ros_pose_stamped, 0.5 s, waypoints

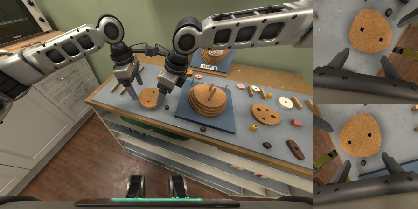R 408 -30 66, 9 19 -98, 90 -44 0, 81. L 438 78 66, -2 -21 -98, -99 11 0, 83. Base. Head 0 50. Camera 117 0 353, 64 0 -77, 0 -100 0
right_pose: {position: {x: 0.4080, y: -0.0300, z: 0.0659}, orientation: {x: -0.843, y: -0.527, z: -0.087, w: 0.057}}
right_gripper: {position: 0.0813}
left_pose: {position: {x: 0.4384, y: 0.0780, z: 0.0661}, orientation: {x: 0.663, y: -0.741, z: 0.071, w: 0.078}}
left_gripper: {position: 0.0826}
base: {forward: 0.0000, left: 0.0000, turn_left: 0.000}
head: {pan: 0.001, tilt: 0.872}

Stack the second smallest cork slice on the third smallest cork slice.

right_pose: {position: {x: 0.4085, y: -0.0270, z: 0.0422}, orientation: {x: -0.845, y: -0.524, z: -0.091, w: 0.055}}
left_pose: {position: {x: 0.4384, y: 0.0754, z: 0.0424}, orientation: {x: 0.660, y: -0.744, z: 0.070, w: 0.078}}
base: {forward: 0.0000, left: 0.0001, turn_left: 0.000}
